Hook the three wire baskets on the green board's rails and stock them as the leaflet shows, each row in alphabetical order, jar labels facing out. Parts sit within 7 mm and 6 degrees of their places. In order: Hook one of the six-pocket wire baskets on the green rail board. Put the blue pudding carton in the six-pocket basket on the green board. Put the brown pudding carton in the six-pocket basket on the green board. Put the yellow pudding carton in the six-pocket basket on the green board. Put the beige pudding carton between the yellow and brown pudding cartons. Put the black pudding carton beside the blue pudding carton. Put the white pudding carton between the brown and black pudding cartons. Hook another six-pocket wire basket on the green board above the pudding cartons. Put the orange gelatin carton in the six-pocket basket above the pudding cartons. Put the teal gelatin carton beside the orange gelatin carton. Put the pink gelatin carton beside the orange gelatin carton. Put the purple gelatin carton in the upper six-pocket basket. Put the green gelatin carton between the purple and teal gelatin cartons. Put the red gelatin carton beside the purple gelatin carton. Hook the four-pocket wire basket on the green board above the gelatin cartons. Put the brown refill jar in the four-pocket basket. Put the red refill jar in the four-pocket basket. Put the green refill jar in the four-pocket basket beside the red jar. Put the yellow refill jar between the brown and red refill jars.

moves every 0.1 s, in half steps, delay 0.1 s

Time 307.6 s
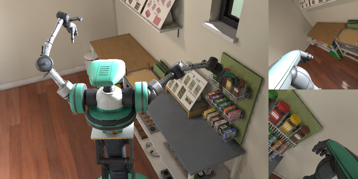C536 R631720557519597486591488539074t515502624i521591625m504591625r487592622l473592608e563721609 L385681666500600500499500400096t515512623i521394624m504394625r487393622l472396602e354684581

done
